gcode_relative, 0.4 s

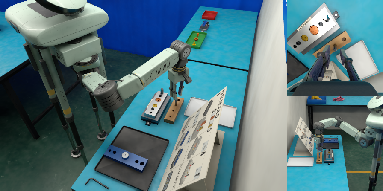R 601 266 905, 0 0 -100, 20 98 0, 29. Base. Camera 1137 -389 1620, -59 48 -65, 66 75 -4

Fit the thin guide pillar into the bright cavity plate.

G91 G1 X-0.2 Y1.1 Z-18.7 A0.0 B0.0 C0.0 S25.3
